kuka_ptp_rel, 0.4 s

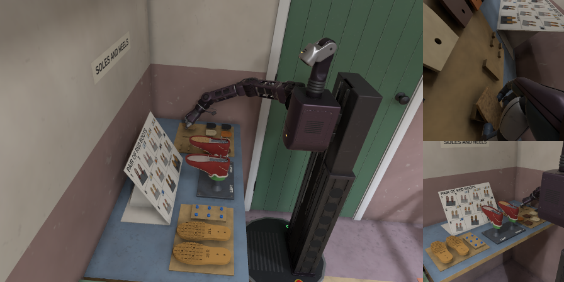R joints 65 57 -91 53 137 -37 -107, 577 -409 777, 38 -19 -91, 45 89 0, 26, tips 13 13 90, 13 66 91, 5 37 55, -8 34 49, -18 35 44. Torso joints 629. Base. Camera 416 1044 1676, 1 -83 -56, -100 -6 6

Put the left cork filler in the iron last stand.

PTP_REL {A1 7.31, A2 4.61, A3 -4.27, A4 12.29, A5 -8.64, A6 1.37, A7 12.09}
GRIP(10.9)
SET_ring({ring_x -1.0, ring_y 0.9, ring_z -0.9})
